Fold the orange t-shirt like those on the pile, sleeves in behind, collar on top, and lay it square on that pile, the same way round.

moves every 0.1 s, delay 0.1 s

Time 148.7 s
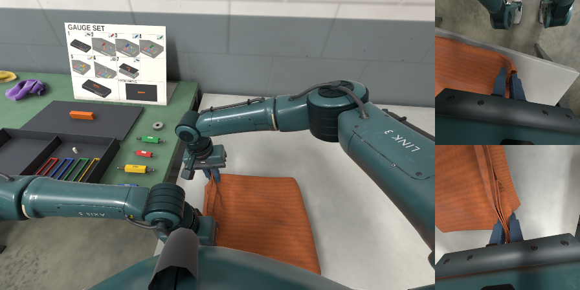C545 R500631342527596497404527512010e550550320 L492631292527596497404527512009e404566288 E491546

R508480500 L509481500500500498500
R508481500500500499500 L509480499
R508481500500500498500 L509480499500500499500
R508481500499500498500 L509481500500500499500
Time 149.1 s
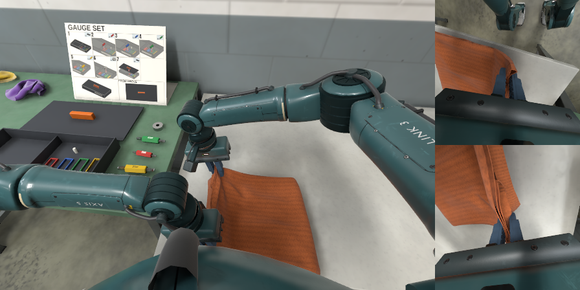C545 R503623341528596497405528512010e554545320 L495622291529596497405529512009e405562291 E491546

R508481500 L509481500499500499500
R507482499500500499500 L508482500499500499500
R504489500e501490501 L504489500500500499500
L501496499
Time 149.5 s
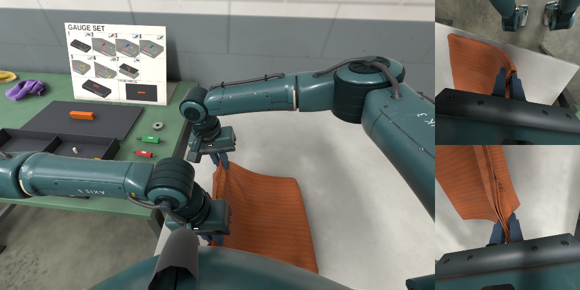C545 R506614341530595496405530511010e558541321 L499614291530595496405530511009e408559293 E491546

R500500500
hold
hold
hold
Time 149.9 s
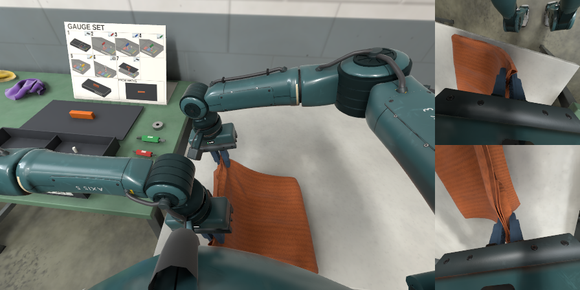C545 R506613341530595496405530512010e558538321 L499612291530595496406531512009e408558294 E491546

hold
R506492500e505492500 L506492500
R512483500500500501500 L512484500500500501500
R514480500500500502500 L514481500500500502500
R514482499500500502500 L514481499500500502500
